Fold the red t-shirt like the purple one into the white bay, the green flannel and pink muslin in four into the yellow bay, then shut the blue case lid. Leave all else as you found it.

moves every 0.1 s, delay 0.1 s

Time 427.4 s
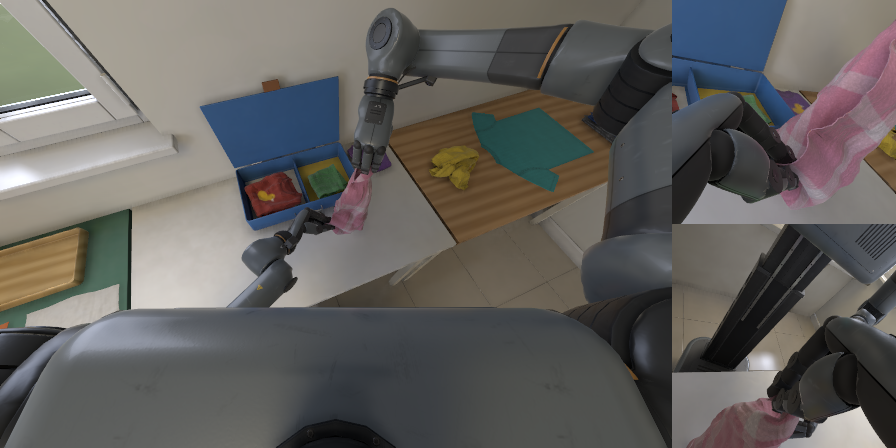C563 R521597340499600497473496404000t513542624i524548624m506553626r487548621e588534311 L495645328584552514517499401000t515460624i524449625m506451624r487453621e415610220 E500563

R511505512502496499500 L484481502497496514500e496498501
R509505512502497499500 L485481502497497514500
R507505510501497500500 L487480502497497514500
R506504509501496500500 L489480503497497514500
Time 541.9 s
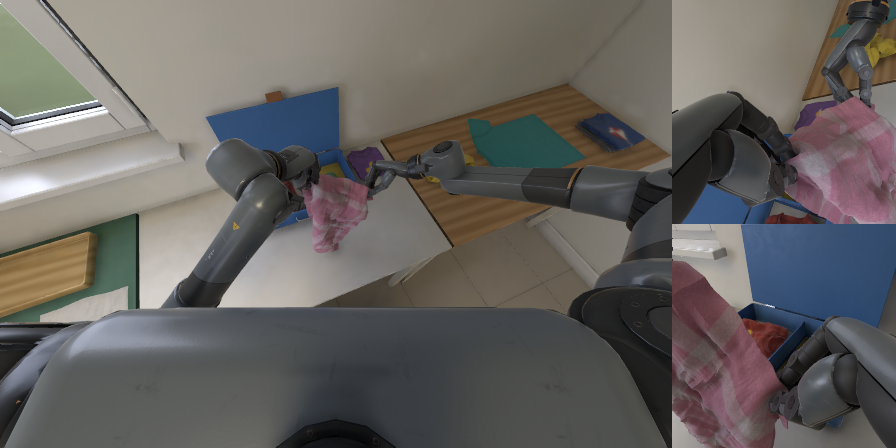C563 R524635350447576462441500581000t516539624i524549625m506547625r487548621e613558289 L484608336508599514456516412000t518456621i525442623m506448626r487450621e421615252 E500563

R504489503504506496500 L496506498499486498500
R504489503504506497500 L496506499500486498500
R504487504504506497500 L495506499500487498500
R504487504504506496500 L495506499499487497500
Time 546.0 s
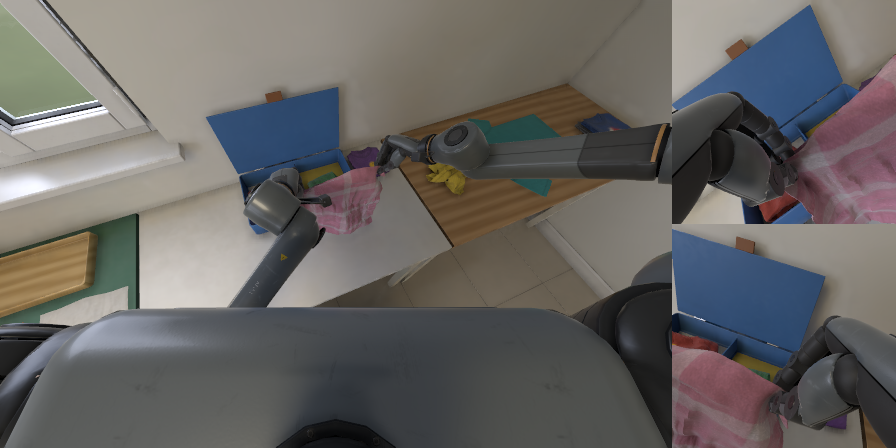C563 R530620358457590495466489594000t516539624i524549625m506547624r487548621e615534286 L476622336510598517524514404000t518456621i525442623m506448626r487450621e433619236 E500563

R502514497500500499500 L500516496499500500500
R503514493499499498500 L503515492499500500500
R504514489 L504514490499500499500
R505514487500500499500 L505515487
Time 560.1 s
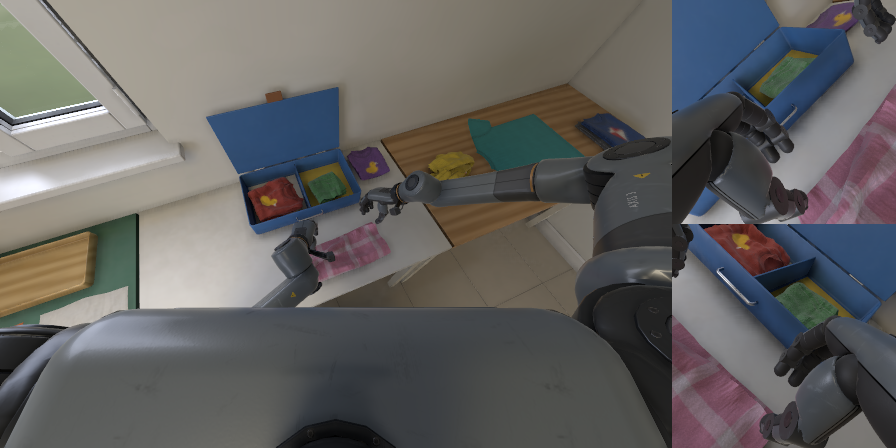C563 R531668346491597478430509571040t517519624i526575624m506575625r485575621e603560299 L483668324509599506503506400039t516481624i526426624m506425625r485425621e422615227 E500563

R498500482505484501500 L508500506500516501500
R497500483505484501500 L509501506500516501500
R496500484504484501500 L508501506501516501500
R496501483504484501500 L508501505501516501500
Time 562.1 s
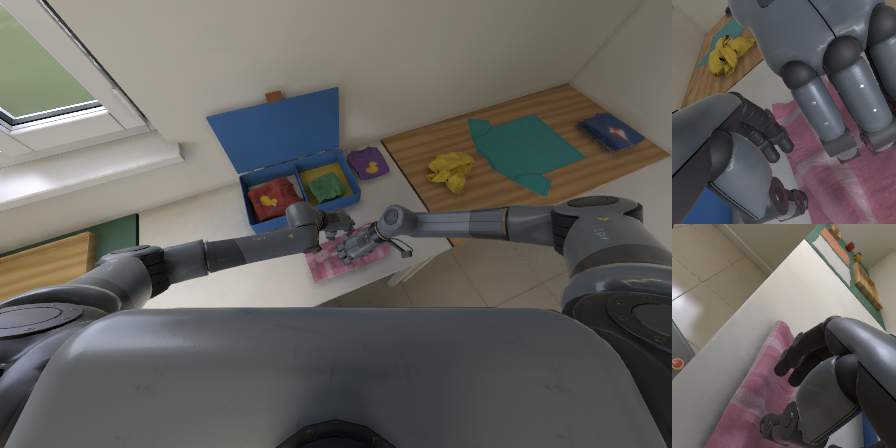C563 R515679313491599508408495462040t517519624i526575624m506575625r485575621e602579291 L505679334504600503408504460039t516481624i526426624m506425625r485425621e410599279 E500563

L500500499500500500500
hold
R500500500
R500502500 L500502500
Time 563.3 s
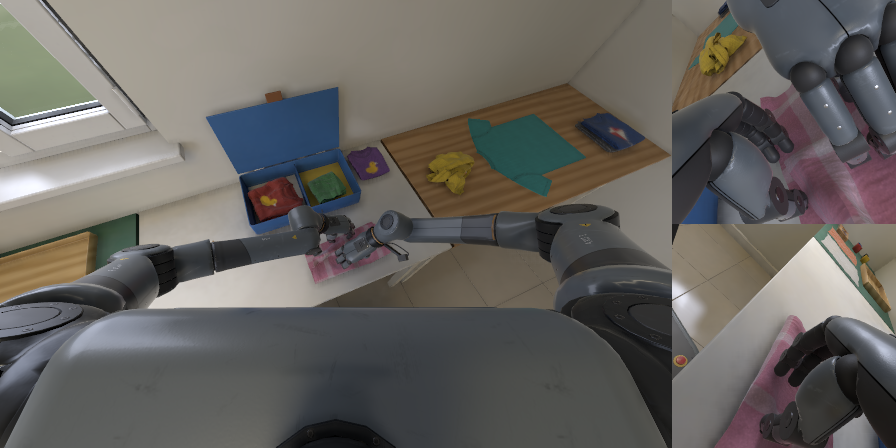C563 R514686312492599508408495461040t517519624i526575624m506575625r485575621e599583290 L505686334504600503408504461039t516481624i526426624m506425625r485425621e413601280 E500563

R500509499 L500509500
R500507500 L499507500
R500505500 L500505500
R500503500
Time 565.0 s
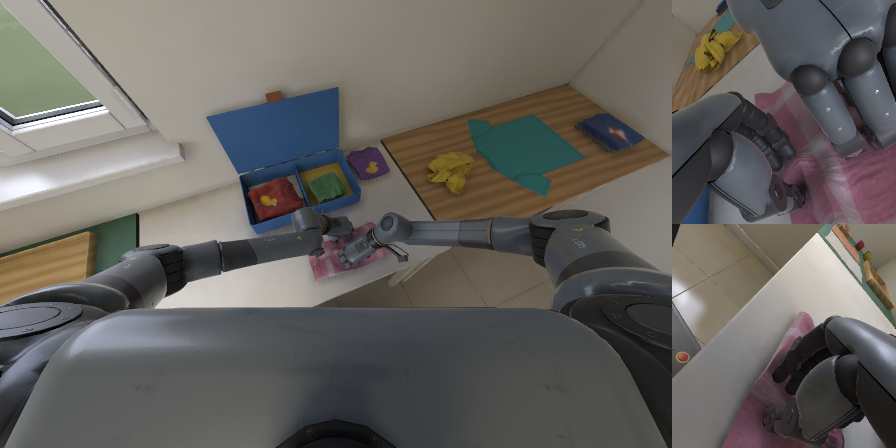C563 R516689313492599509408496461023t516526623i525566624m506564625r486564621e598586290 L507689335503600503408504461024t516476624i525434624m506436625r486436621e416602281 E500563

R503502501t500504500i500496500m500495500r500495500 L502504501t501493500i500504501m500505500r500505500
R503502501t500504500i500496500m500495500r500495500 L502504501t500493499i500504500m500505500r500505500
R503502502t501505500i500495500m500494500r500495500 L502504501t500492499i500505500m500506500r500505500
R503502502t501505500i500495500m500494500r500495500 L502504501t500493500i499507500m500506500r500505500
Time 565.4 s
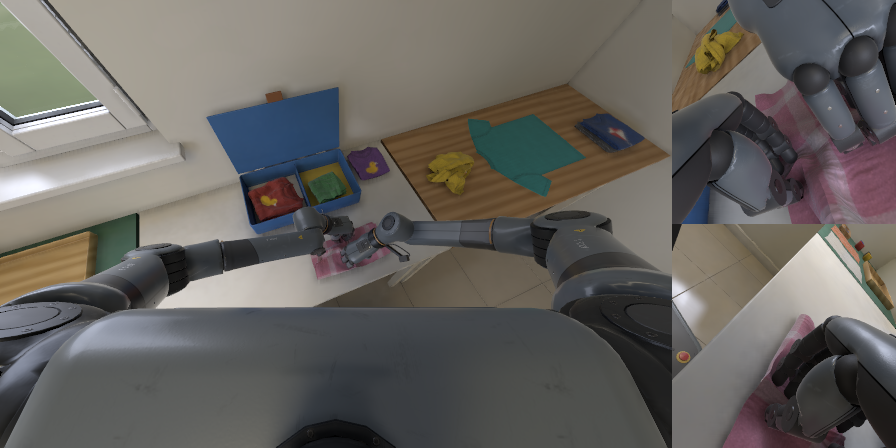C563 R517689314492599509408496461015t516529624i525563625m506558625r486558621e598586289 L508689336503600503408504461013t516470624i525439625m506442625r486442621e417603281 E500563

R503502502t501506500i499495500m500493499r500495500 L502503501t501494500m500506500r500505500
R504503502t500506500i499494500m500495499r500495500 L502503501t501494500i499507500m500506500r500506500
R504503502t500502499i499493499m500498498r500495500 L501504502t501493500i499508499m500505500r501506500
Rt500501499i499492499r500496500 Lt501493499i499507498
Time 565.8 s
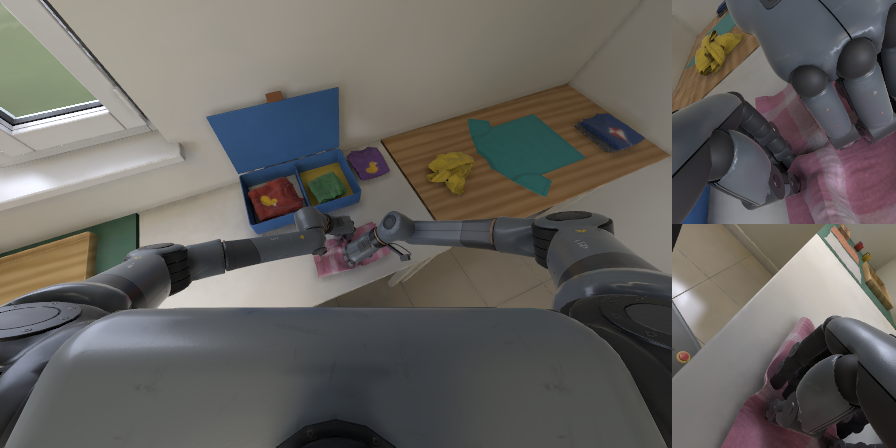C563 R517689314491599508408495461009t517532624i525559626m506556627r487552621e599586289 L509689336504600503408505461001t516465624i524445626m506449625r487448621e418603282 E500563

Ri499492499 L499504501t501490497i499507498m500504498
Ri499493499 Lt503477491i499512495m500507496
Rt500502500i500497499 Lt505466485i499518492m500510494
Rt501513497i499493497m500496499r500499500 Lt505464483i498520490
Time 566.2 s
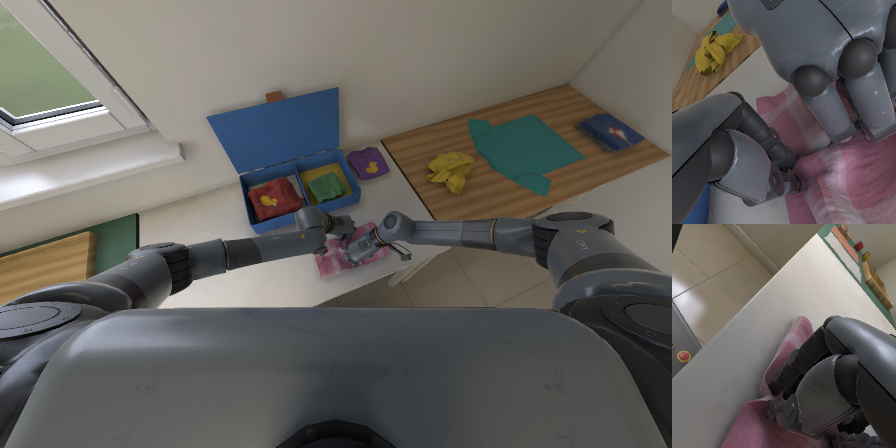C563 R518689314491599508408495461004t517532623i524552625m506555625r487548621e599586289 L509689336504600503408505461000t516464624i524449625m506452625r487453621e418603282 E500563

Rt503524492i499487494m500492497 Lt506467484m500507496
Rt504532486i499483492m500490495
Rt505532486m500490496
Ri499483492
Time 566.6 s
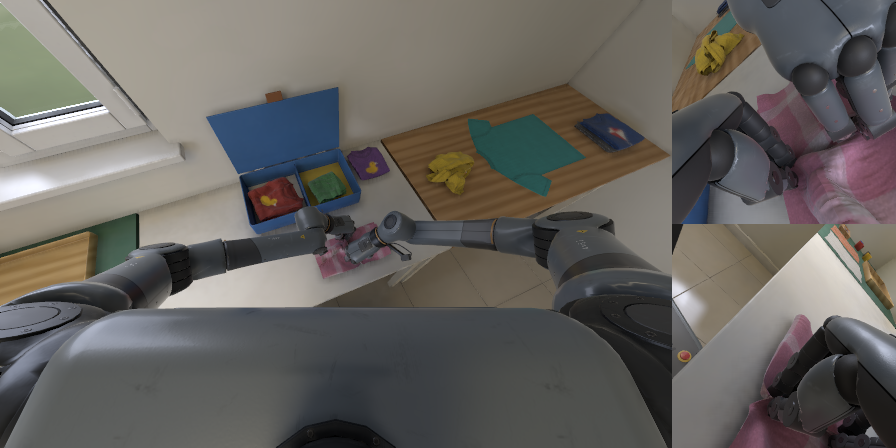C563 R518689314492599508408495461000t516535623i524549624m506552624r487548621e599586289 L509689336504600503408505461000t515460624i524449625m506455623r487453621e418603282 E500563

hold
Ri498481491m500490495
Rm500489495
R501500500t505531486 L499501500
R500498500 L499499500
R500496500 L500496500500500501500
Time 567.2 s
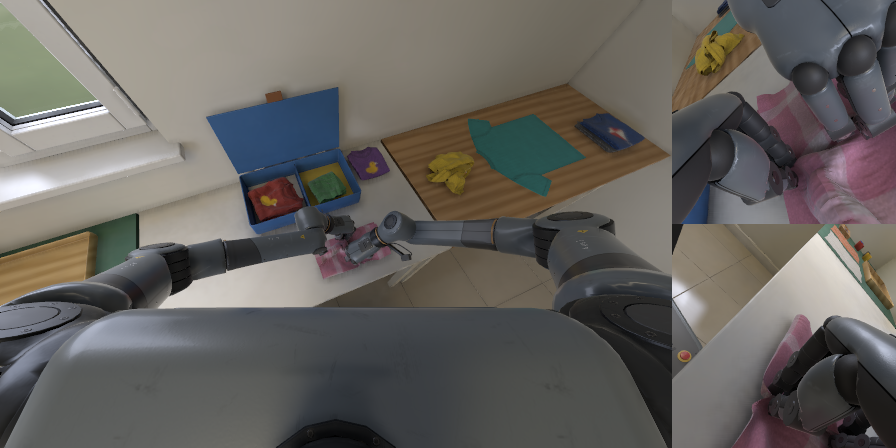C563 R518689314492599508408495461000t516536623i524550625m506552625r487547621e599586289 L509689336504600503408505461000t515460624i524448625m506455623r487453621e418603282 E500563

R500492500501500500500 L500493500501500501500
R500490500502500500500 L500490500501500501500e496496502
R500491499i498480491 L500490500
R500491499501500500500 L500491500
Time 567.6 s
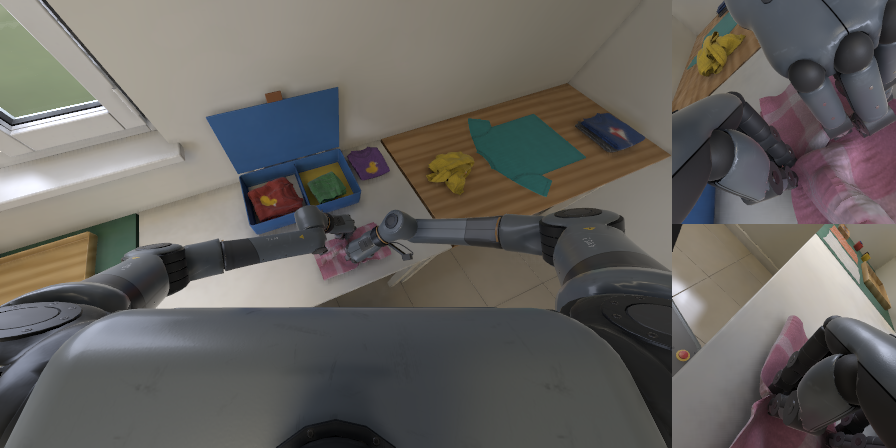C563 R518686314492599510408496461000t516536623i524550625m506552625r487547621e600583289 L509686336503600504408504461000t516460624i524448625m506455623r487453621e417602281 E500563

R500491500t505532485 L500491500501500501500
R500491501501500499500 L500490500
R500490499502500499500m500488494 L501490500
R500490499 L500491500500500501500
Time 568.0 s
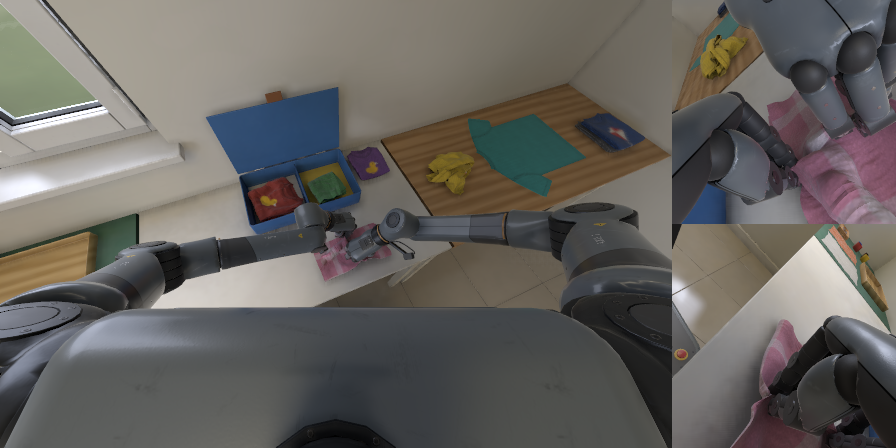C563 R518682314492599511408497461000t516536623i524549625m506552625r487547621e602580290 L509682336501600505408503461000t516460624i524448625m506455623r487453621e415601281 E500563

R500491500501500500500 L500491500
R500493500 L500492500
R500494500501500500500 L500494500501500501500
L500497500
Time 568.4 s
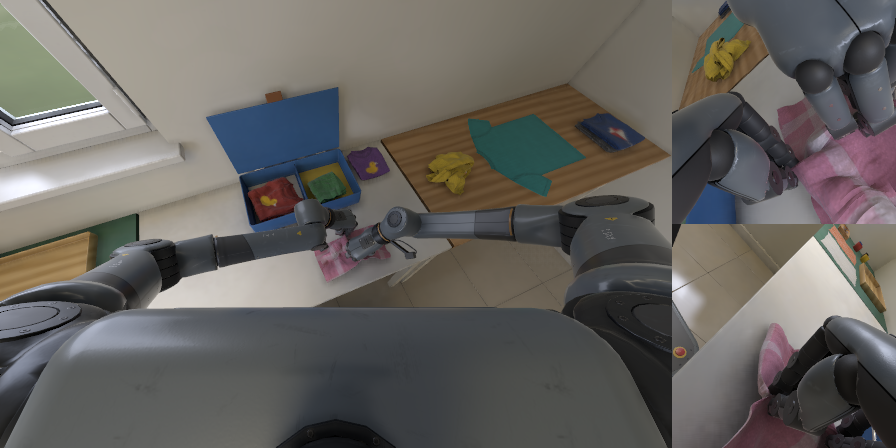C563 R518678314493599513408498461000t516536623i524549625m506552625r487547621e604577290 L509678336501600505408502461000t516460624i524448625m506455623r487453621e414600282 E500563

hold
R500500500
hold
hold
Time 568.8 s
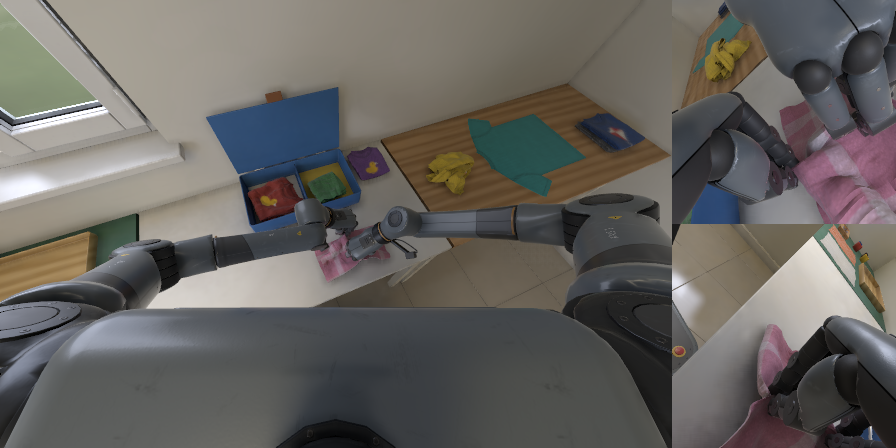C563 R518677314493599514408499461000t516536623i524549625m506552625r487547621e604576291 L509677336500600506408502461000t516460624i524448625m506455623r487453621e414600282 E500563

R500496500 L500496500
R500492499501500500500 L500492500
R500488499 L500487500
R500484499501500500500 L500484499
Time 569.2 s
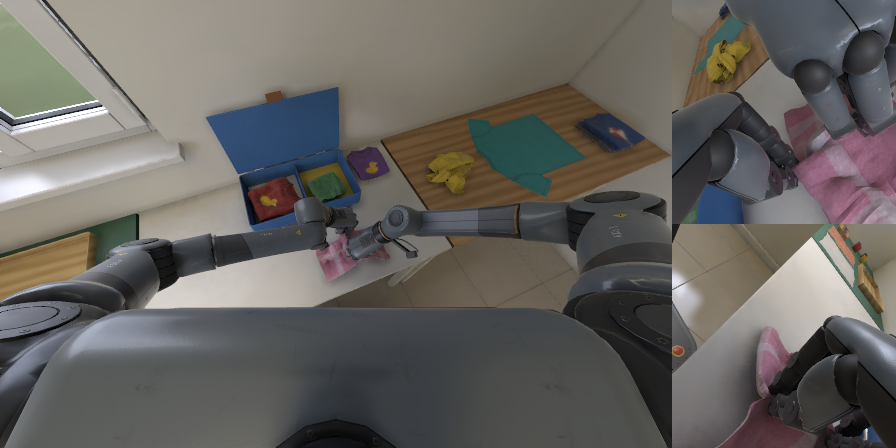C563 R518675314492599515408499461000t516536623i524549625m506552625r487547621e605575291 L509675336500600506408502461000t516460624i524448625m506455623r487453621e413600282 E500563

R500482501 L500483499501500501500
R500483500501500501500 L499483500
R500483500502500501500 L500483500
R500483500 L500483500
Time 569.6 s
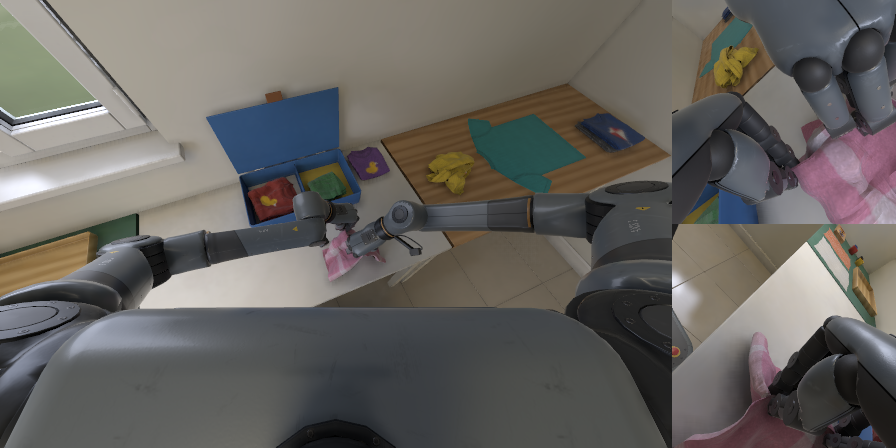C563 R518667314492598517408499461000t516536623i524549625m506552625r487547621e607569291 L509667336499600507408502461000t516460624i524448625m506455623r487453621e411598283 E500563

R500482500501500500500 L500482500501500501500
R500482500501500500500 L500482500
R499483499501500500500 L500483500
R500483499501500500500 L500483500500500501500
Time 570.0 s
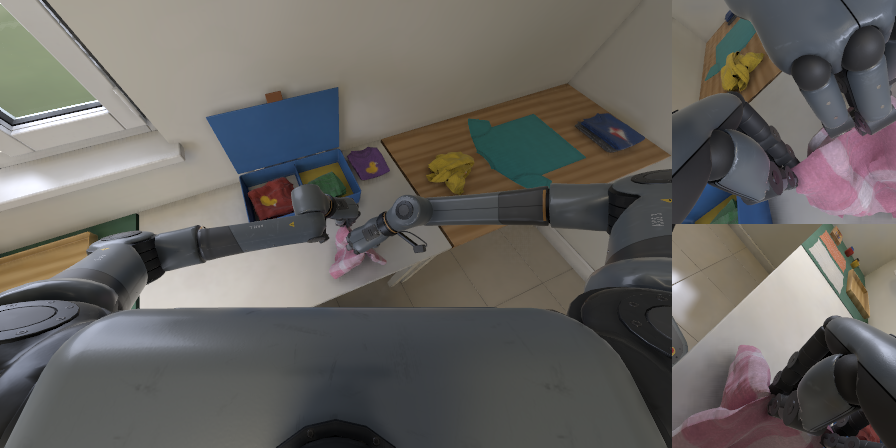C563 R518659314492598519408500461000t516536623i524549625m506552625r487547621e609564291 L509660336498600508408501461000t516460624i524448625m506455623r487453621e409595284 E500563

R500483500502500500500 L500483500501500501500
R500483500 L500483500
R500483500501500501500 L500482500
R500484500501500501500 L500483500500500501500
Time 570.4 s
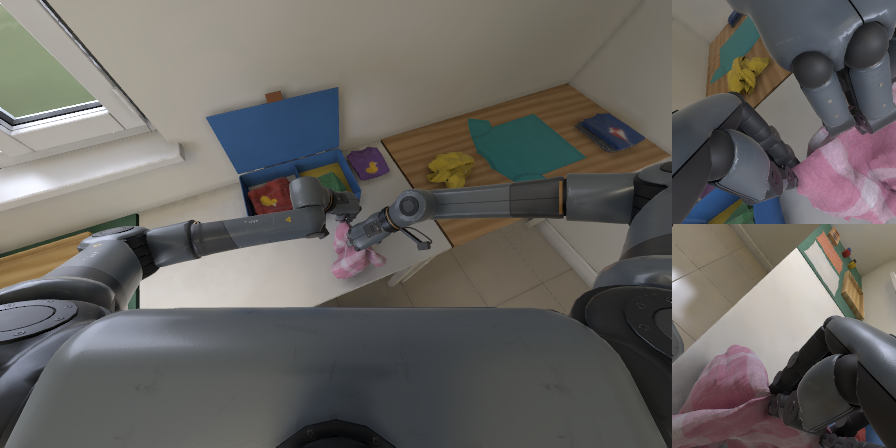C563 R518652314491597521408500461000t516536623i524549625m506552625r487547621e611558291 L509652336497600509408501461000t516460624i524448625m506455623r487453621e407593285 E500563

R500486500501500500500 L500487500
R500490500501500500500 L500491500
L500495500501500500500
R500499500
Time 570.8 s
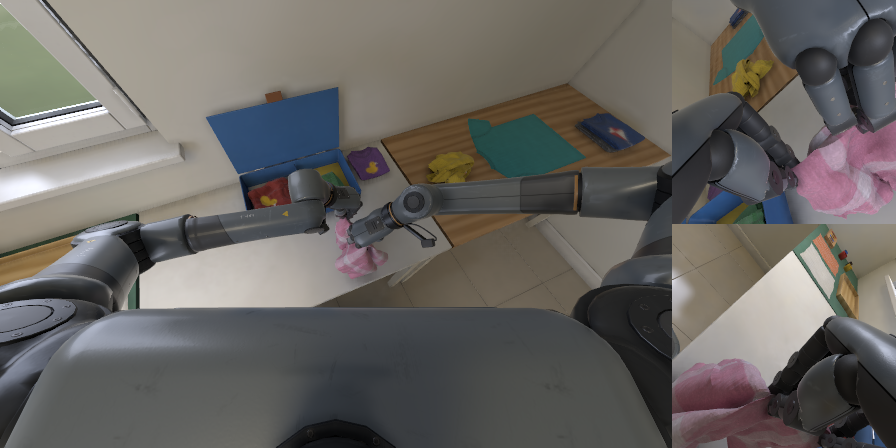C563 R518646314491597523408500461000t516536623i524549625m506552625r487547621e613554290 L508647336496600509408500461000t516460624i524448625m506455623r487453621e406591286 E500563

hold
hold
hold
hold
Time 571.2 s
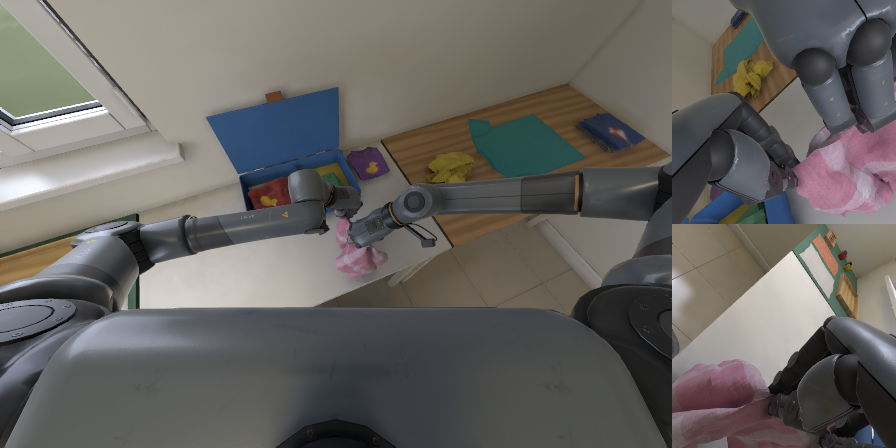C563 R518646314491597523408500461000t516536623i524549625m506552625r487547621e613554290 L508647336496599510408500461000t516460624i524448625m506455623r487453621e406591286 E500563

hold
hold
hold
hold
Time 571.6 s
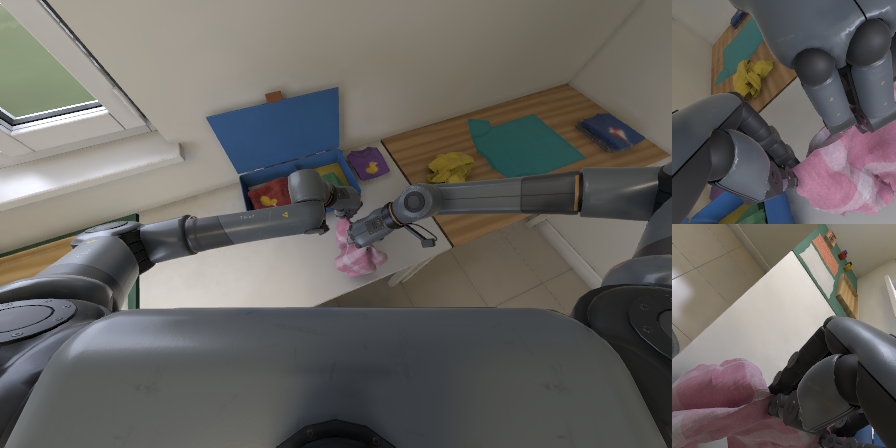C563 R518647314491597522408500461000t516536623i524549625m506552625r487547621e613554290 L508647336496599510408500461000t516460624i524448625m506455623r487453621e406591286 E500563

hold
L500499500
hold
hold
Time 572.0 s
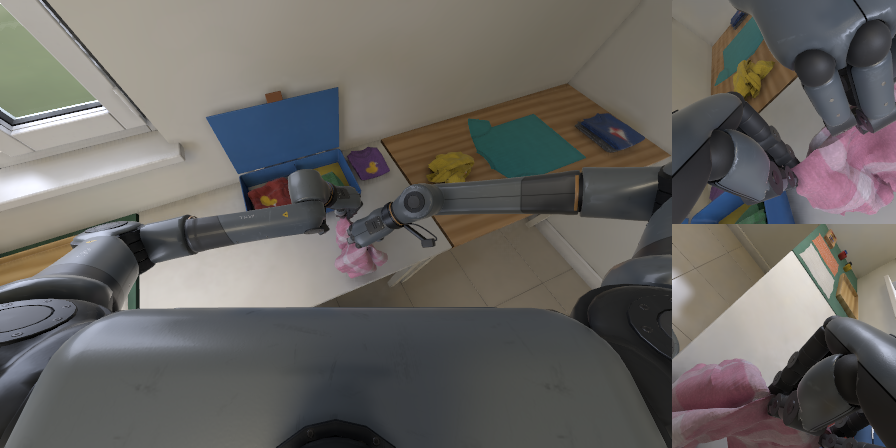C563 R518647314491597522408500461000t516536623i524549625m506552625r487547621e613554290 L508647336496599510408500461000t516460624i524448625m506455623r487453621e406591286 E500563

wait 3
R497495500499503500500 L500495501500502500500
R494490500499507501500 L499490502500505500500
R490485501498510501500 L498484503499509501500
R487481502497512502500 L498480504499511501500
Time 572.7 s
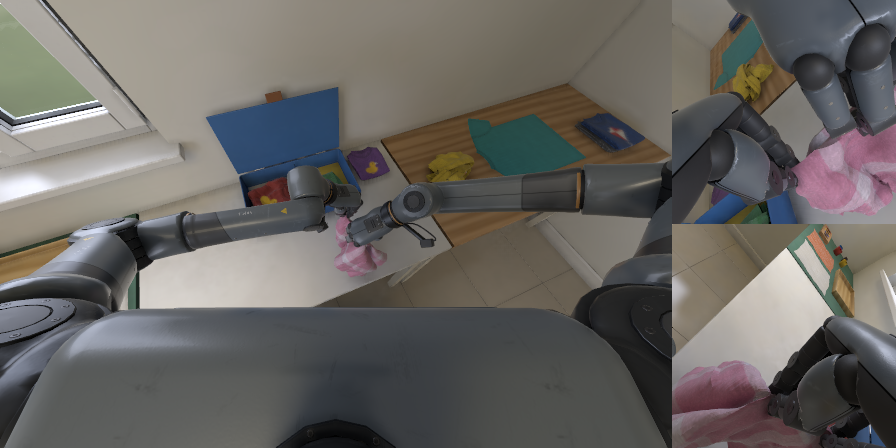C563 R517644314491597522406499466000t516536623i524549625m506552625r487547621e613552290 L508644336497599510406500465000t516460624i524448625m506455623r487453621e405589288 E500563

R486480502497513502500 L498478504499512501500
R487480503497514502500 L498479504499513501500
R486481503497514502500 L498478504500513501500
R486482503497514502500 L498479504500512501500
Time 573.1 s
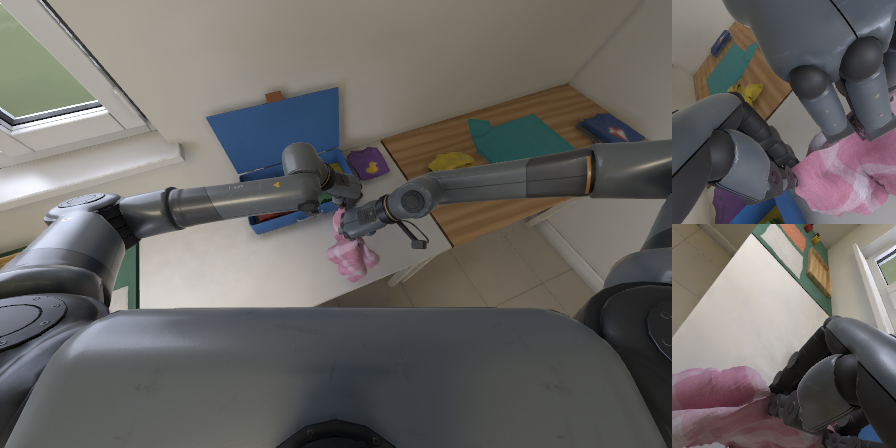C563 R511636315493598519401496485000t516536623i524549625m506552626r487547621e610544294 L508636338497600509402498483000t516460623i524448625m506455623r487453621e404580294 E500563

R486483503497514502500e484473514 L498479503499512502500
R486484502497513502500e490486509 L497480502499511502500e501480512
R486487500497511502500e506517496 L498483502499509501500
R489490501498509501500e518547484 L499487501499508500500e501493504
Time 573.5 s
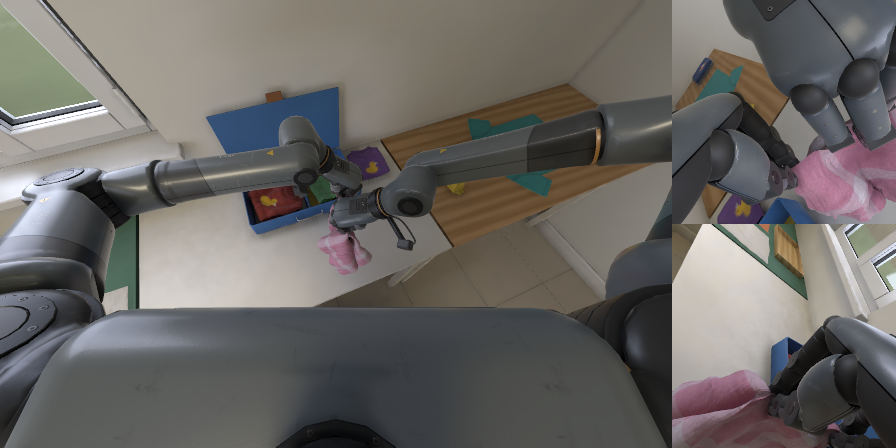C563 R505628316493598517400492505000t516536623i524549625m506552626r487547621e605535299 L506626339496599510400496501000t516459623i524448625m506455623r487453621e404571299 E500563

R493491502499509501500e519561476 L500488501500507500500e501492504
R493491503500509502500e512569472 L500488500500507501500
R491491504500509502500e503574469 L498487501500507501500
R490490505500510501500e493574468 L497487501499507501500
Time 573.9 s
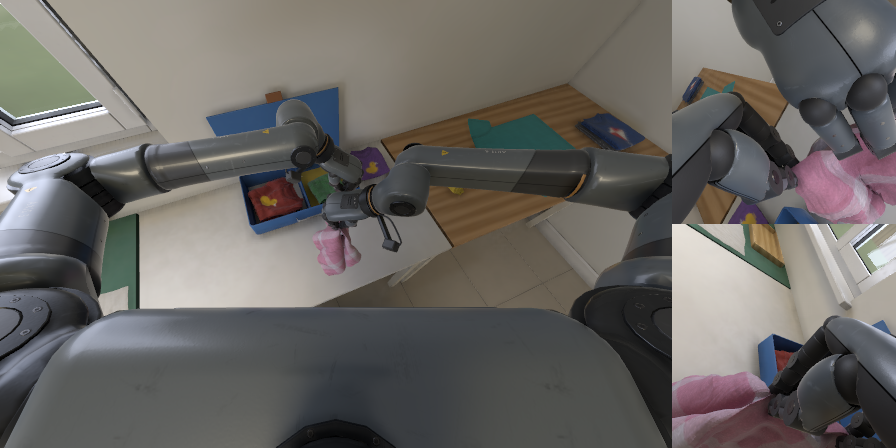C563 R501624317493599515402490519000t516536623i524549624m506552626r487547621e611559290 L506621340496599510401495512000t516459623i524448625m506455623r487453621e404567301 E500563

R488489506500512502500e480573467 L496485501499509501500
R486488506500513502500e467572467 L497483501499510501500
R488489505500512502500e464557473 L497484501500509501500
R490491504500509502500e469539480 L498488500500507501500
